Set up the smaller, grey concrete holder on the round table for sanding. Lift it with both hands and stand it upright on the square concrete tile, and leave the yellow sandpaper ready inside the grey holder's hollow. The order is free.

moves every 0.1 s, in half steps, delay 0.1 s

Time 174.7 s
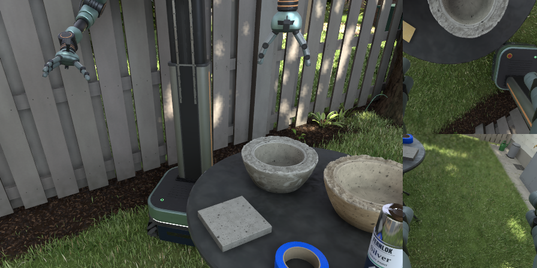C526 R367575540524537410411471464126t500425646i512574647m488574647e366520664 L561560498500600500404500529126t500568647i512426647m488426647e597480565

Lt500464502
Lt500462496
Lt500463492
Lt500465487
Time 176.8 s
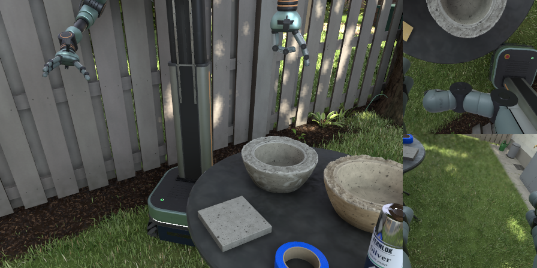C526 R367575540524537410411471464126t500425646i512574647m488574647e366520664 L560560498498600500403498526029t500472605i512426647m488426647e597478565

L474504501503474520500
L468504499503466524500
L460504495505458528500
L458502493507452532500
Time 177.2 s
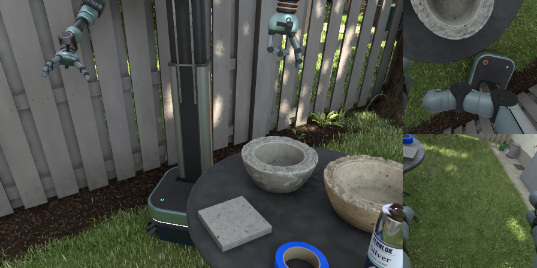C526 R367575540524537410411471464126t500425646i512574647m488574647e366520664 L554561498484599500401484505029t500472605i512426647m488426647e597478565

L452498488509444536500
L453494484511438540500
L451490476515430544500
L457486467520424547500
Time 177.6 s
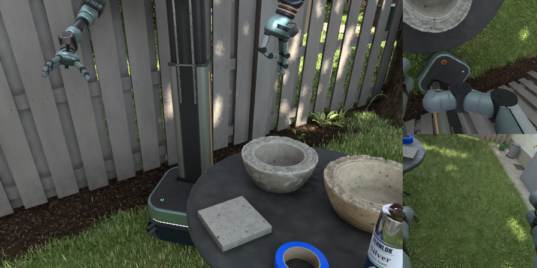C526 R367575540524537410411471464126t500425646i512574647m488574647e366520664 L543561494459591495416460464029t500472605i512426647m488426647e597482567

L461480459524420551500
L470476451528414555500
L482474443532412557500
L494474436536408561500
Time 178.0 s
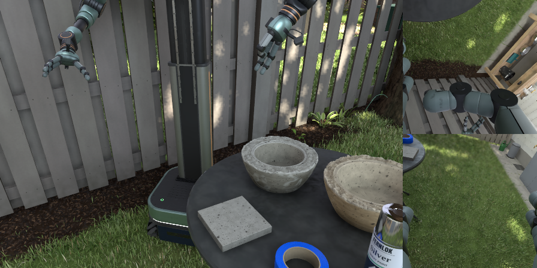C526 R367575540524537410411471464126t500425646i512574647m488574647e366520664 L536556484435573477471449419029t500472605i512426647m488426647e597486568

L512472432540408565500
L530476427544404571500
L548482428546404575500
L566492432547404579500
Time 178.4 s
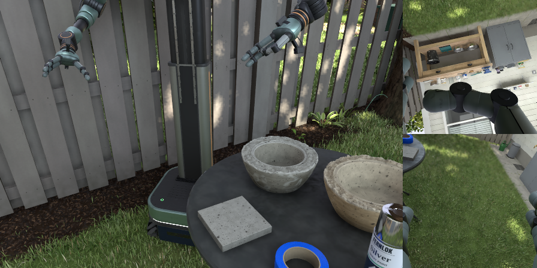C526 R367575540524537410411471464126t500425646i512574647m488574647e366520664 L539551469431550449549481415029t500472605i512426647m488426647e596491571

L584502437549402582500
L596514447549404582500
L609528458547404587500
L619542474545404589500
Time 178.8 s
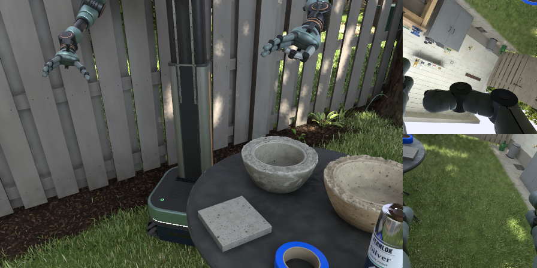C526 R367575540524537410411471464126t500425646i512574647m488574647e366520664 L559552455452537420584546471029t500472605i512426647m488426647e594497574

L622554490541406585500
L622564504537408581500
L623572516532408573500
L617574526530414557500
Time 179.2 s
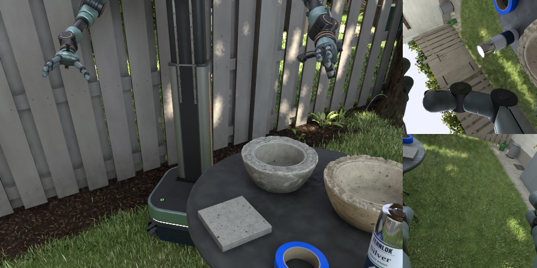C526 R367575540524537410411471464126t500425646i512574647m488574647e366520664 L585565454487542410537586535029t500472605i512426647m488426647e592502576

L603572535529424539500
L593570541531432527500
L576562546533446517500
L564558552534454511500
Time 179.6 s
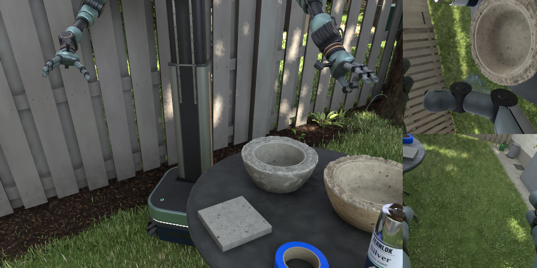C526 R367574540524537410411471464126t500425646i512574647m488574647e366520664 L607580462518561423488579559029t500472605i512426647m488426647e590506577

L548554554532462511500
L536550559532466513500
L526546559533468515500
L516538554529474515500
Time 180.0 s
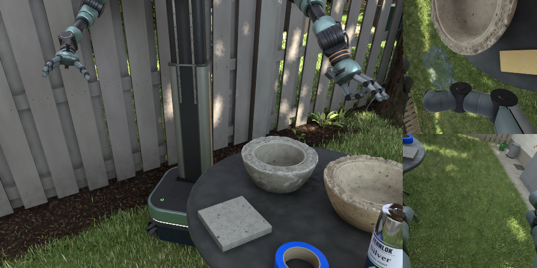C526 R367575540524537410411471464126t500425646i512574647m488574647e366520664 L617592474530579446463562570029t500472605i512426647m488426647e588509575

L508534550525478515500
L502528546523480515500
L495522538519484515500
L495516532516486513500
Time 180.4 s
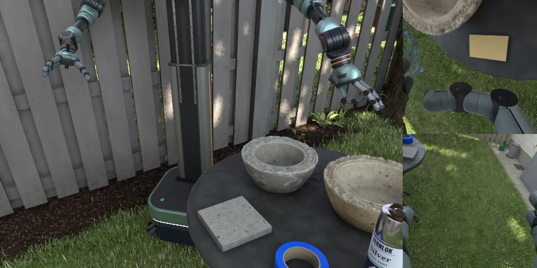C526 R367575540524537410411471464126t500425646i512574647m488574647e366520664 L618600484527590465446544572029t500472605i512426647m488426647e586510574

L495510524512490510500
L495506518508494506500
hold
L498500506
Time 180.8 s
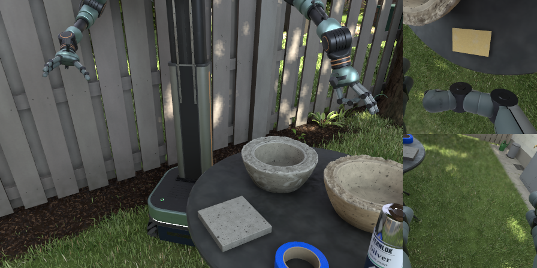C526 R367575540524537410411471464126t500425646i512574647m488574647e366520664 L617603489523594474439535571029t500472605i512426647m488426647e586511573

hold
L500498502
hold
R500500502
R500506502e500508500 L500504502e500506498
R498516502e500518500 L500516502e500518498
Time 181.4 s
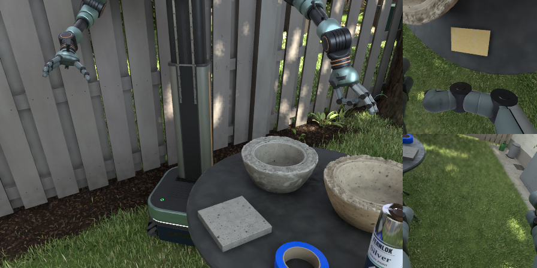C526 R367575540524537410411471464126t500425646i512574647m488574647e366520664 L617603489523594474439535571029t500472605i512426647m488426647e586511573

R498528502e498530500 L500528502e500530500
R500540502e500540500 L500538502e500540498
R500550502e506550498 L500548502e496550498
R500552502e508550498 L498552502e494552496
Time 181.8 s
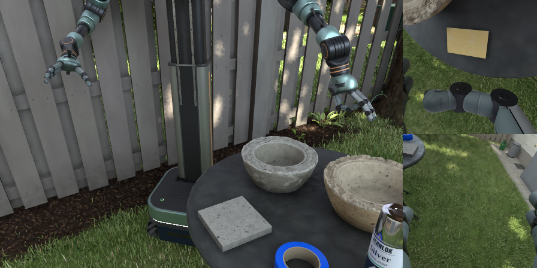C526 R367582540524537410411471464126t500425646i512574647m488574647e366526663 L617610489523594474439535571029t500472605i512426647m488426647e585517573

R500548502e504546498 L498546502e496548496
R500542502e500542500 L500540500500500500500e500542498
R498540504e498542500 L500538502e502542498
R498540504e498542500 L500540502e500542500
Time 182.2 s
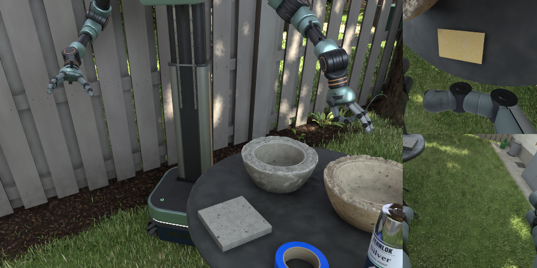C526 R367592540524537410411471464126t500425646i512574647m488574647e367536663 L617620489523594474439534571029t500472605i512426647m488426647e584527572

R500542502e500542500 L500542502e500542500
R500544502e502546500 L498542502e500544500
R500544502e500544500 L498542502e500544500
R500542502e500544500 L500542502e500544500
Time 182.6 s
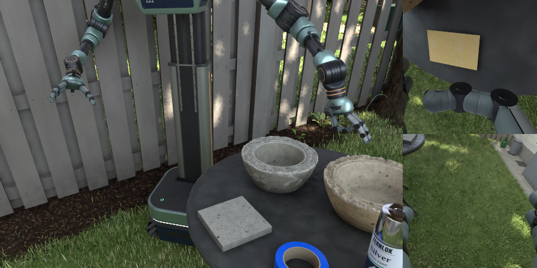C526 R367601540524537410411471464126t500425646i512574647m488574647e367545663 L616629489523594474439534571029t500472605i512426647m488426647e584536572

R500540502e498542500 L500540502e500542500
R498540502e498542500 L500540502e500542500
R498540502e498542500 L500538502e500540500
R500538502e498540500 L500536502e502540500
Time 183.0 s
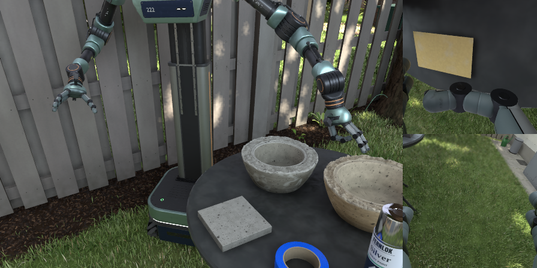C526 R367610540524537410411471464126t500425646i512574647m488574647e367554663 L617638489523594474439534571029t500472605i512426647m488426647e584545572

R500540502e500542500 L500538502e502540500
R500538502e496540502 L500536502e502540500
R500530502e490534504 L498530500e508534502
R500516502e490520504 L498514500e508520502
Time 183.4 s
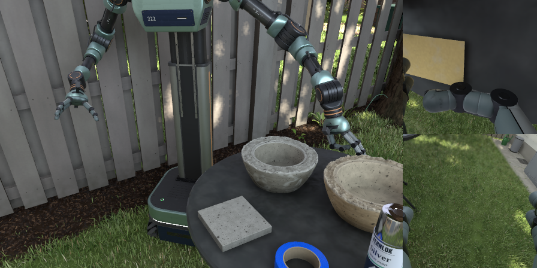C526 R367618540524537410411471464126t500425646i512574647m488574647e367563663 L617647489523594474439534571029t500472605i512426647m488426647e584554572

L500504502
hold
hold
hold
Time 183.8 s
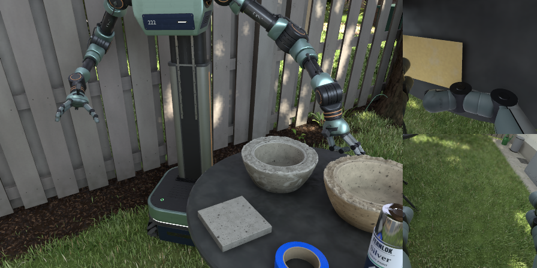C526 R367620540524537410411471464126t500425646i512574647m488574647e366565664 L617648489523594474439534571029t500472605i512426647m488426647e586556573

hold
L502516500
L504532498
L504538496500500502500
L504532498
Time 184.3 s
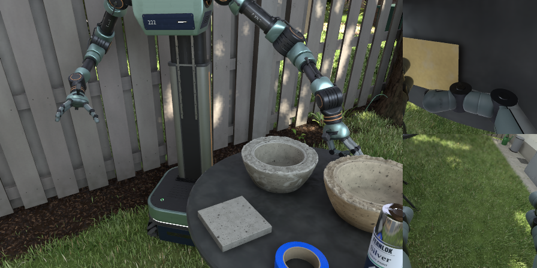C526 R367620540524537410411471464126t500425646i512574647m488574647e366566664 L617652489522594474438534571029t500472605i512426647m488426647e583559571

L502526500
L500522502
L500514502
L498512504
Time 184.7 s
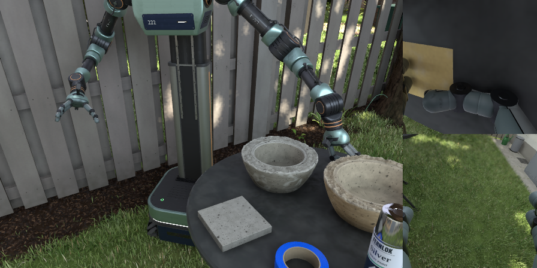C526 R367620540524537410411471464126t500425646i512574647m488574647e366566664 L618657488522594474438534571031t500472605i512424646m488424646e578563567

hold
hold
hold
L500502502
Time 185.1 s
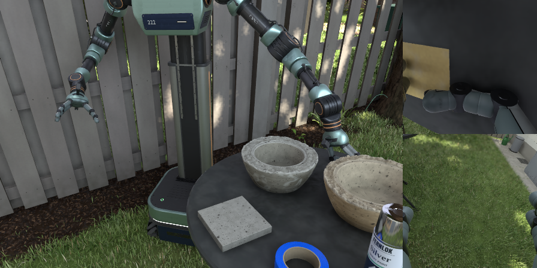C526 R367620540524537410411471464126t500425646i512574647m488574647e366566664 L618658488523593473439536571032t500472605i512423645m488423645e577563567

R500498500 L498496506
L485496521504506502500
L469498539502512502500
L452498556502516502500
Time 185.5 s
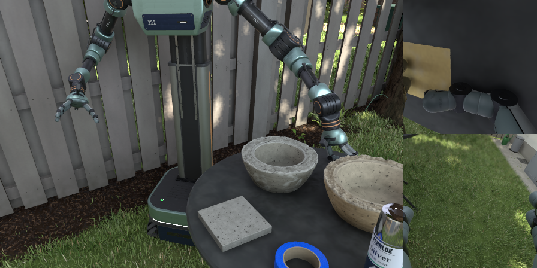C526 R367620540524537410411471464126t500425646i512574647m488574647e366566664 L616658490522594473441535573032t500472605i512424646m488424646e579563569

L444498566502520502500
L440498568500522502500
L440500566500522502500
L440500564502522502500
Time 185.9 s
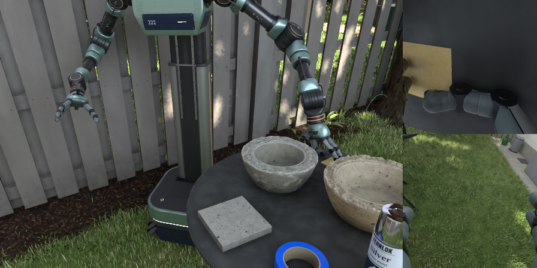C526 R367620540524537410411471464126t500425646i512574647m488574647e366566664 L604657503518594470452535580031t500472605i512425646m488425646e587557583

L440500564502522502500
L438500566500522502500
L440500566500522502500
L442500564502522500500
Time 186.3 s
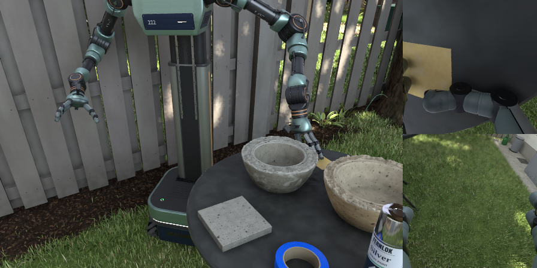C526 R367620540524537410411471464126t500425646i512574647m488574647e366566664 L591657516513594468465535587031t500472605i512424646m488424646e592550592

L440498564502522500500
L438498564502522502500
L442500562502522502500
L440500564500522500500
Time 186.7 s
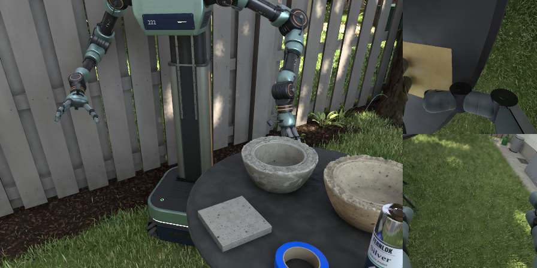C526 R367620540524537410411471464126t500425646i512574647m488574647e366566664 L578657529508594466479534591030t500472605i512425646m488425646e594545598

L442500562500522500500
L452500552502518500500
L463498537502514502500
L481500521
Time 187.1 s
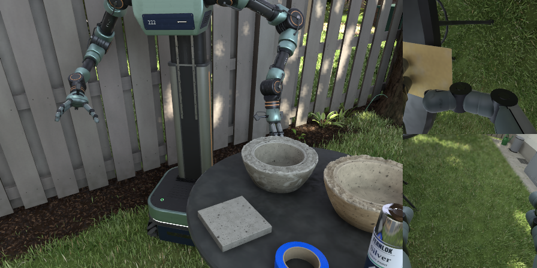C526 R367620540524537410411471464126t500425646i512574647m488574647e366566664 L567657540503594466492535594031t500472605i512425646m488425646e593545607

L494496506500504500500
L500478500
L500462500
L500470500
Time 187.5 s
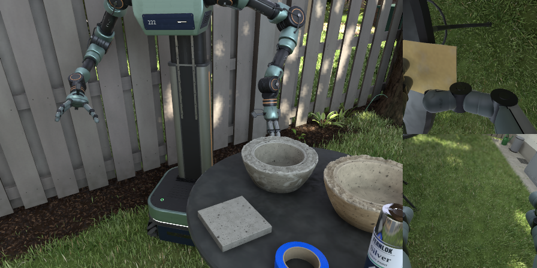C526 R367620540524537410411471464126t500425646i512574647m488574647e366566664 L565654542502594465495535594030t500472605i512426646m488426646e594543608

L500486500
hold
hold
hold
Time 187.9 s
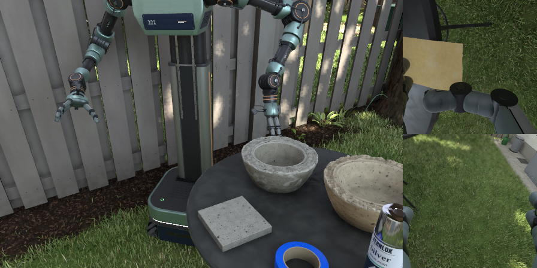C526 R367620540524537410411471464126t500425646i512574647m488574647e366566664 L566652542502594466495534594030t500472605i512426646m488426646e597537602

hold
L500500498
hold
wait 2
L498500502492500500500t500529530i500509500m500509500
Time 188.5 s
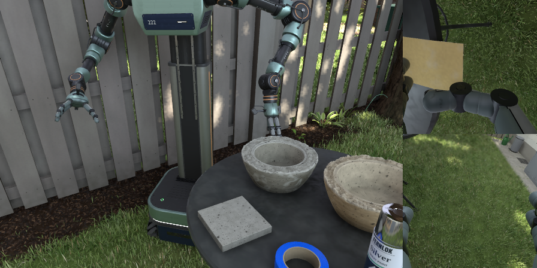C526 R367620540524537410411471464126t500425646i512574647m488574647e366566664 L566652541502594466494534594030t500472605i512426646m488426646e597537602

L498502502482500501500t500560540i500512500m500512500
L500502504476500499500i500511500m500511500
L502502504472500499500i500511500m500511500
L500502504468498499500t500532503i500511500m500511500
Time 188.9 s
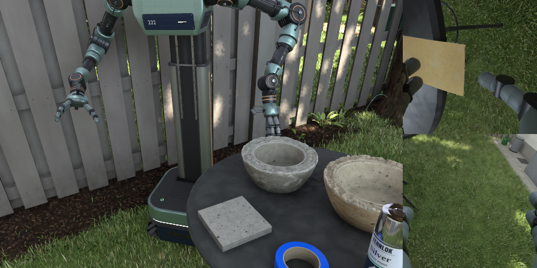C526 R367620540524537410411471464126t500425646i512574647m488574647e366566664 L565652541503589454495546589069t500524644i512438647m488438647e595539608

L500502504468498499500t500520501i500511500m500511500
L500502504470500497500t500510500i500511500m500511500
L500502504470502497500t500497499i500511500m500511500
L498502502470500499500t500493500i500511500m500511500
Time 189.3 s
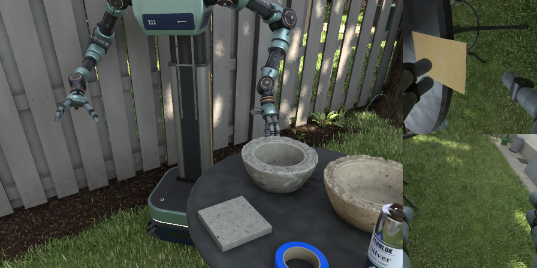C526 R367620540524537410411471464126t500425646i512574647m488574647e366566664 L566653542504577436495564577077t500546646i512452647m488452647e588545621

L498502502472500499500t500493500i500512500m500512500
L500502502472500499500t500495500i500512500m500512500
L500502500472500499500t500498500i500501500m500501500
L500504500474500499500t500488498i500508499m500508499
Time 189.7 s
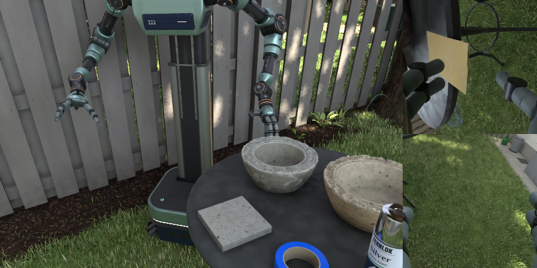C526 R367620540524537410411471464126t500425646i512574647m488574647e366566664 L566653542505562422496578562056t500538646i512465647m488465647e580551629

L498506500476502499500t500495500i500504500m500504500
L498508502480502499500t500498500i500501500m500501500
L498508500484500501500t500501500i500501500m500501500
hold
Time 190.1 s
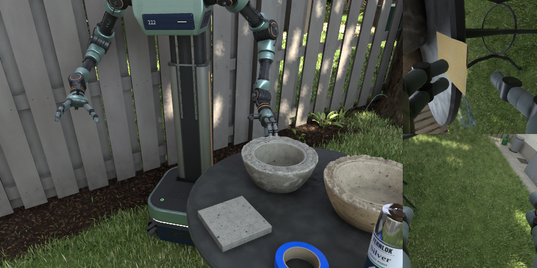C526 R367620540524537410411471464126t500425646i512574647m488574647e366566664 L565654542505549413497587549048t500533646i512468647m488468647e572557633

Lt500499500
L500500500
hold
Lt500498500i500502500m500502500
L502498486t500495500i500505500m500505500
L505498468
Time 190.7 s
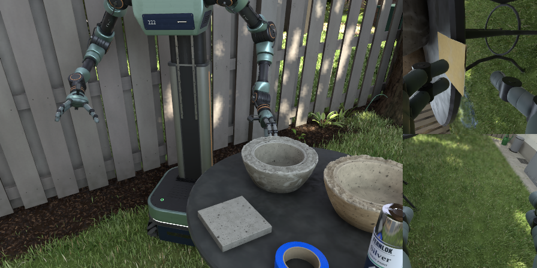C526 R367620540524537410411471464126t500425646i512574647m488574647e366566664 L565655542505547412496588547046t500532645i512469647m488469647e570559633

L505500456t500495500i500505500m500505500
L505502456t500495500i500505500m500505500
L503500470t500495500i500505500m500505500
L502498488t500495500i500505500m500505500
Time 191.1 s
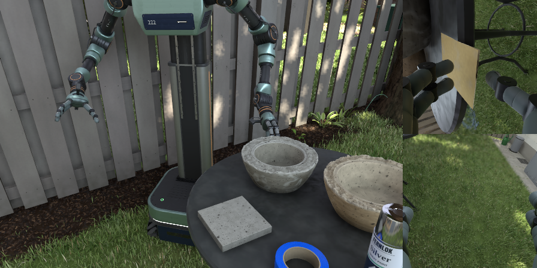C526 R367620540524537410411471464126t500425646i512574647m488574647e366566664 L566655534505547412496588547034t500526645i512475647m488475647e571561629

Lt500495500i500505500m500505500
Lt500495500i500505500m500505500
Lt500495500i500505500m500505500
Lt500495500i500505500m500505500
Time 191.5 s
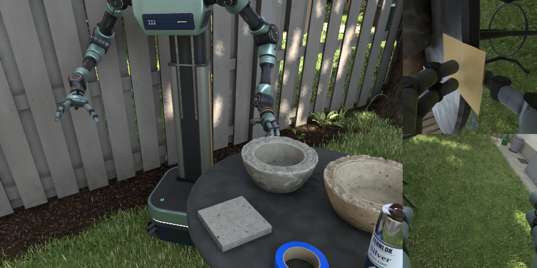C526 R367620540524537410411471464126t500425646i512574647m488574647e366566664 L567655533505547412496588547022t500520645i512481647m488481647e572561628

Lt500495500i500505500m500505500
Lt500495500i500505500m500505500
Lt500495500i500505500m500505500
Lt500495500i500505500m500505500
